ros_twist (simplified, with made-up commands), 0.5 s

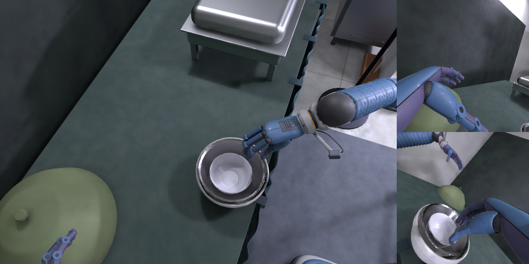R 614 -261 961, 35 30 -89, 76 46 46, 32, tips 15 17 144, 23 64 143, 6 64 142, -10 65 138. L 840 125 1108, 7 -86 -50, -94 11 -31, 116, tips 15 27 139, 23 -111 142, 6 -111 142, -11 -111 137. Camera 611 72 1702, 23 -41 -88, -92 -39 -6

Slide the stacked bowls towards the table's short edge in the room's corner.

right_twist: {linear: {x: 0.006, y: -0.074, z: 0.003}, angular: {x: 0.41, y: 0.32, z: -0.39}}
right_gripper: {position: 0.066}
right_thumb: {thumb_x: 0.000, thumb_y: -0.027, thumb_z: -0.002}
right_index: {index_x: 0.000, index_y: 0.027, index_z: 0.000}
right_middle: {middle_x: 0.000, middle_y: 0.027, middle_z: 0.000}
right_ring: {ring_x: 0.000, ring_y: 0.027, ring_z: 0.000}
left_twist: {linear: {x: 0.000, y: 0.000, z: 0.000}, angular: {x: 0.00, y: 0.00, z: 0.00}}
left_gripper: {position: 0.116}
left_thumb: {thumb_x: 0.000, thumb_y: 0.000, thumb_z: 0.000}
left_index: {index_x: 0.000, index_y: 0.000, index_z: 0.000}
left_middle: {middle_x: 0.000, middle_y: 0.000, middle_z: 0.000}
left_ring: {ring_x: 0.000, ring_y: 0.000, ring_z: 0.000}
